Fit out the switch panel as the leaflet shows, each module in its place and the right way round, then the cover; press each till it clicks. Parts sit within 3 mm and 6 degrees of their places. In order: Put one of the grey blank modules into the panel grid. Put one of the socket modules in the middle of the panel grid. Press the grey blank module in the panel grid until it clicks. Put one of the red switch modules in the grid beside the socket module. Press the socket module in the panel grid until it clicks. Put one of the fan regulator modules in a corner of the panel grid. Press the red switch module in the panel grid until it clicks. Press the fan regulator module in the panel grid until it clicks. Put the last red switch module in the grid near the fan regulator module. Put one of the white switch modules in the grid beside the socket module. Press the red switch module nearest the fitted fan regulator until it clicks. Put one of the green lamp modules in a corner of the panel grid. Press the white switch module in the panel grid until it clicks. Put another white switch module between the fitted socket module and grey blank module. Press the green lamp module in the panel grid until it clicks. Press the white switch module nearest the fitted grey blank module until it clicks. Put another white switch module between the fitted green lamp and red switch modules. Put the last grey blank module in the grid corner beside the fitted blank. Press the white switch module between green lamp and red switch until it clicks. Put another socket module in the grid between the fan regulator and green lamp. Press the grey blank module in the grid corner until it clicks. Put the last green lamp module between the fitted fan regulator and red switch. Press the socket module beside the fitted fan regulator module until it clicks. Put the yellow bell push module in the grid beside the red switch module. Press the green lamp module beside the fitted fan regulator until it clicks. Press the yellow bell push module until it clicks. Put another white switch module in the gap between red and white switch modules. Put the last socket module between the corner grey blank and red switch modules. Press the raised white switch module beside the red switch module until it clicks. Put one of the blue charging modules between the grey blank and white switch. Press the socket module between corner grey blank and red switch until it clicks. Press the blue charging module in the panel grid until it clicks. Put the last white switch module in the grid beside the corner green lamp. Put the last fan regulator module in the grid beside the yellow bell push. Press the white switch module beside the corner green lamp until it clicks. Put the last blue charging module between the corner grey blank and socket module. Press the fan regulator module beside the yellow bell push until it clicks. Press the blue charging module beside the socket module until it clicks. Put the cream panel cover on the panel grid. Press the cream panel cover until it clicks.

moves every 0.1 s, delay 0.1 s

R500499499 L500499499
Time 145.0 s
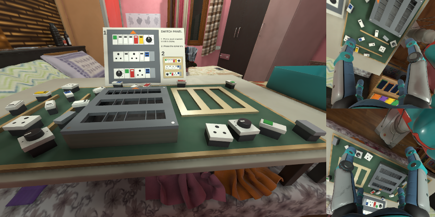C529 R518481278500600499403501524126t500427623i572500623m500572623r428500623e589440273 L432463320501600501597500476126t500573623i573500623m500427623r427500623e378423272

B500500504
B500500513
B500500527
L498498498 B500501540
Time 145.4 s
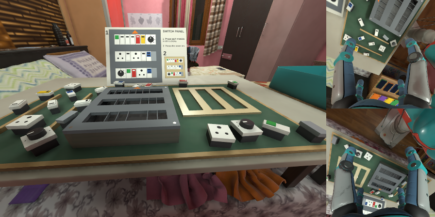C529 R518481278500600499403500524126t500427623i572500623m500572623r428500623e589440271 L432463320500600500597500476126t500573623i573500623m500427623r427500623e379423273

R498498499 L498498498 B500502550
B500503558
B500505566
L499499499 B500507571
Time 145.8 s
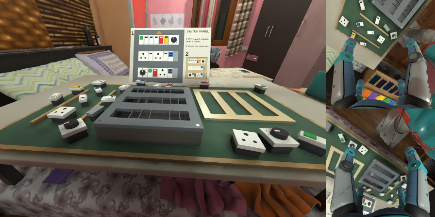C529 R518481278500600499403501524126t500427623i572500623m500572623r428500623e590440270 L431463320501600501597499476126t500573623i573500623m500427623r427500623e380423275

B501509573
B501512572
B500513568
B499516562
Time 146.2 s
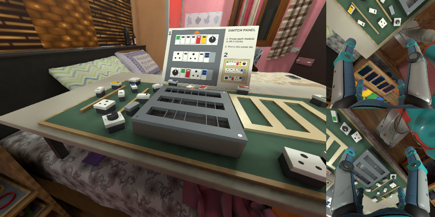C529 R518481278500600499403501524126t500427623i572500623m500572623r428500623e590440270 L431463320501600501597499476126t500573623i573500623m500427623r427500623e380424275

B499518557
B499520552
B500522543
B501524532
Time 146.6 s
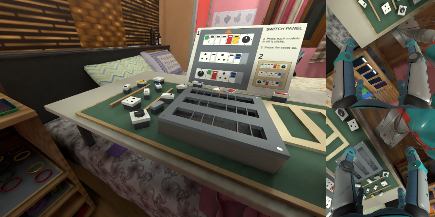C529 R518481278500600499403501524126t500427623i572500623m500572623r428500623e589440271 L431463320501600501597499476126t500573623i573500623m500427623r427500623e379424274

L501499501 B502525519
hold
hold
hold
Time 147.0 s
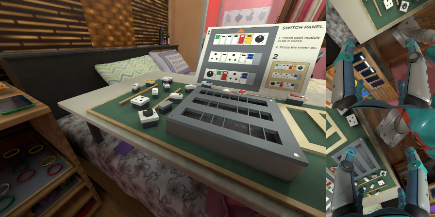C529 R518481278500600499403501524126t500427623i572500623m500572623r428500623e588440272 L431463320501600501597499476126t500573623i573500623m500427623r427500623e378423272

R500499499
hold
hold
R498499503500503500500t500502500i498500500m500498500r502500500 L502507501500497500500t500497500i497500500m500503500r503500500 B500500500
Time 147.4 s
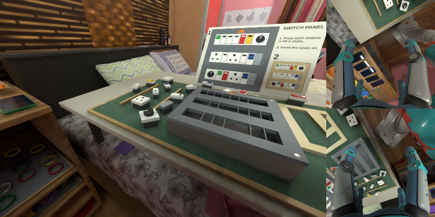C529 R518481278500600499403501524126t500427623i572500623m500572623r428500623e589440273 L431463320501600501597499476126t500573623i573500623m500427623r427500623e378423272

R497500510500508500500t500511500i489500500m500489500r511500500 L505518504500492500500t500489500i489500500m500511500r511500500
R492503517500515500500t500512500i488500500m500488500r512500500 L507531505501486500500t500488500i488500500m500512500r512500500
R492510530500523500500t500510499i489500499m500489499r511500499 L516543514500480500500t500490500i489500500m500511500r511500500
R492526539500529500500t500507499i490500499m500490499r510500499 L523548521500475500500t500493500i489500500m500511500r511500500
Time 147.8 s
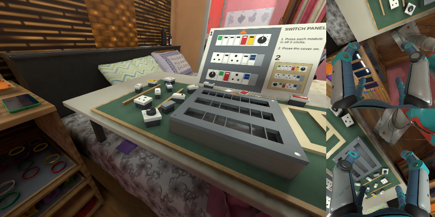C529 R516482285500600499409501541109t500438623i561500624m500561624r439500624e587440274 L435474323501600501600499491110t500562623i562500624m500438624r438500624e379425275

R489539540501532500500t500506500i489500500m500489500r511500500 L524548520501471500500t500494500i489500500m500511500r511500500
R485546540501533500500t500505500i488500500m500488500r512500500 L523547518501468500500t500495500i489500500m500511500r511500500
R485548542501533500500t500506500i488500500m500488500r512500500 L523547520500467500500t500495500i489500500m500511500r511500500
R486548544501532500500t500507500i488500500m500488500r512500500 L524548523501467500500t500493500i489500500m500511500r511500500
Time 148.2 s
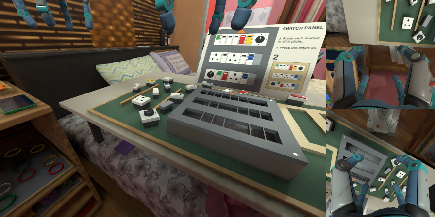C529 R511500303501600499439501579089t500446623i549500623m500549623r451500623e580447278 L445496332500600500593500536090t500554624i549500623m500451623r451500623e389425286

R486549543501532501500t500508500i488500500m500488500r512500500e471526509 L523549522501468500500t500492500i488500500m500512500r512500500e530515531
R486548539501531501500t500509500i488500500m500488500r512500500 L520547518501471500500t500491500i494500500m500506500r506500500e526521529
R487547535501528500500t500509500i488500500m500488500r512500500 L518546514501473500500t500492500i495500500m500505500r505500500e525522526
R491543527501521500500t500512500i495500500m500495500r505500500 L513542510501480500500t500490500i496500500m500504500r504500500e522519520
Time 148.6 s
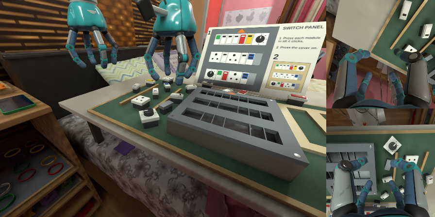C529 R505522321500600499483501598066t500456623i535500623m500535623r465500623e567459282 L455518341500600500567500574070t500545624i538500624m500462624r462500624e402431299

R495535518501514501500t500512500i495500500m500495500r505500500 L508535507501487500500t500496499i491500498m500509498r509500498
R497520508501507501500t500512500i496500500m500496500r504500500 L504519503501493500500t500482495i471500490m500529490r529500490
R498506502501502500500t500504499i491500498m500491498r509500498 L501506500t500496499i495500499m500505499r505500499
Rt500516494i473500488m500473488r527500488 Lt500500501i507500502m500493502r493500502
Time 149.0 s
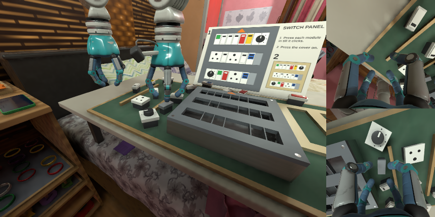C529 R503535328500600500501500600045t500470623i528500623m500528623r472500623e558469283 L458531344500600500553500585039t500531621i522500620m500478620r478500620e410438306

Rt500504499i494500498m500494498r506500498 L500498499i515500504m500485504r485500504
Rt500515495i484500493m500484493r516500493
Rt500494503i514500506m500514506r486500506
hold
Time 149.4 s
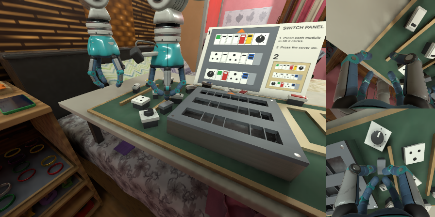C529 R503535328500600500501500600017t500481619i512500617m500512617r488500617e558470283 L458531344500600500553500585055t500535623i534500623m500466623r466500623e410438306

Ri515500505m500515505r485500505
L499498498
R499497498 L499497498
hold
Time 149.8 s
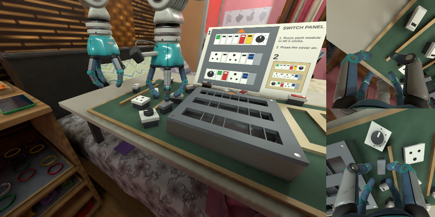C529 R503535328500600500501500600041t500472623i527500623m500527623r473500623e558470283 L458531343500600500553500585056t500535623i535500623m500466623r465500623e410438306

hold
hold
R500501500
R500503501
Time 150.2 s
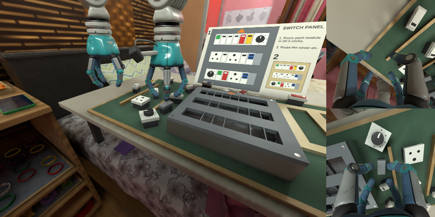C529 R503535328500600500501500600042t500472623i527500623m500527623r473500623e558469283 L458531343500600500553500585056t500535623i535500623m500466623r465500623e410438306

R500507501
R500510501
R500512501
R500513500
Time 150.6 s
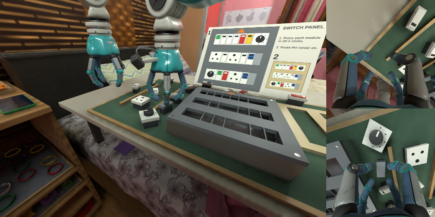C529 R503539329500600500501500600042t500472623i527500623m500527623r473500623e557472283 L458531343500600500553500585056t500535623i535500623m500466623r465500623e410438306

R500510499
R500506499t500504500i496500500m500496500r504500500
R499502500i495500500m500495500r505500500
R499501500t500505500i495500500m500495500r505500500
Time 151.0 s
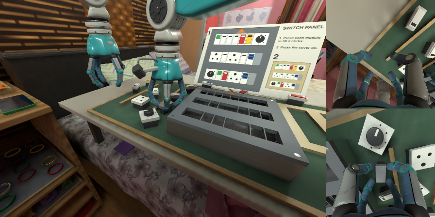C529 R503544329500600500501500600038t500474623i526500623m500526623r474500623e556475283 L458531343500600500553500585056t500535623i535500623m500466623r465500623e410438306

Rt500505500i495500500m500495500r505500500
Rt500502499i496500498m500496498r504500498
Rt500506497i490500495m500490495r510500495
R500497499t500509496i486500494m500486494r514500494
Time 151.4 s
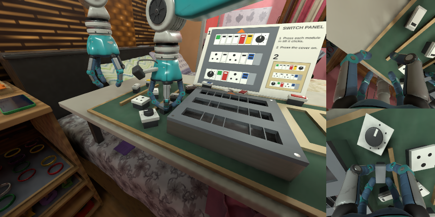C529 R503544329500600500501500600032t500477623i523500623m500523623r477500623e556475283 L458531343500600500553500585056t500535623i535500623m500466623r465500623e410438306

R501484498t500507497i490500496m500490496r510500496
R503471497
R515464493500498500500i491500497e523474501
R529465487500497500500 L501498499
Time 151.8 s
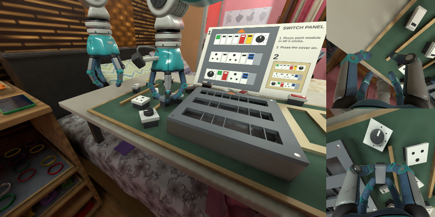C529 R504536328500600500500500600030t500478622i521500622m500522622r478500622e558472283 L458531343500600500553500585056t500535623i535500623m500466623r465500623e410438306

R545478480500495500500 L509498497
R555492475500493500500 L520498495
R560498474500492500500t500508497i488500495m500489496r512500495 L537498492
R560499473499491500500t500509496i487500494m500487494r514500494e562493479 L548500489
